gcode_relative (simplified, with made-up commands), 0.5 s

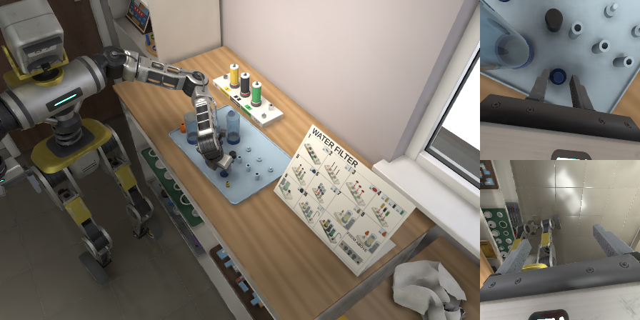R 288 -283 298, 0 0 -100, 0 -100 0, 110. L 467 335 48, -4 37 -93, 99 12 0, 37. Base. Camera 1129 -305 1111, -45 50 -74, 74 67 0

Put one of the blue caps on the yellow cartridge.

T2 G91 G1 X-0.8 Y-0.6 Z-19.1
